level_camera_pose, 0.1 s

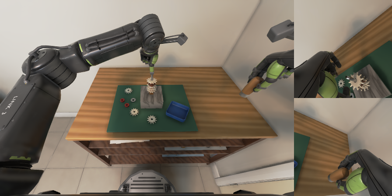R 357 240 270, -1 100 0, 40 0 91, 19, tips 13 28 124, 24 65 125, 7 61 124, -10 43 56, -22 42 51. L 24 305 453, -1 100 0, 0 0 -100, 34, tips 15 -13 110, 15 -81 111, 6 -43 74, -10 -40 66, -22 -39 60. Base. Head 0 49. Camera 1350, 0 75 66, 100 0 0
R589560317499600500540500591019t500500500i500500500m500500500r500500500l500500500 L506576363499600500500500400034t500500500i500500500m500500500r500500500l500500500 B500500500 E500500

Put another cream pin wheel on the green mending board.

R589560317499600500540500591004t503522493i497484494m499492497 L506581363499600501502501400034r500501500l501499499
